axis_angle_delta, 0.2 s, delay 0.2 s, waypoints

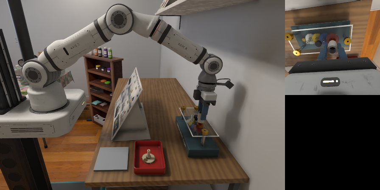R 742 -80 962, -1 0 -100, -2 -100 0, 31. Base. Camera 459 -706 1324, 4 92 -39, 100 -4 1

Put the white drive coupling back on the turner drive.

position: 0.0 -0.1 -0.8; rotation: -0.23 -0.28 0.93 0.3; gripper: 0.1
base: 0.0 0.0 0.0
